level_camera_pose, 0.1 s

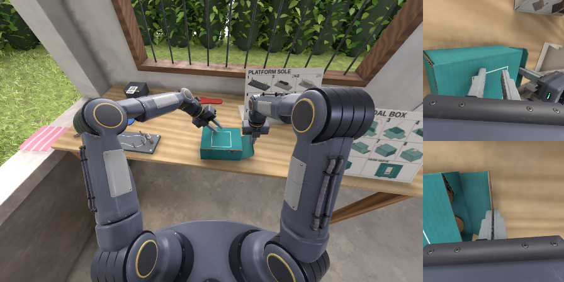R 199 569 465, 7 100 0, 100 -7 -5, 2. L 30 533 520, 67 74 -2, 74 -67 -3, 26. Base. Head 0 51. Camera 634, 0 77 63, 100 0 0
R550642366507600500600493495002 L508633380567574498574433497026 B500500500 E500500

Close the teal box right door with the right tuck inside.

R551646366517599499598483495012 L508635380567574498574433497028 E499500
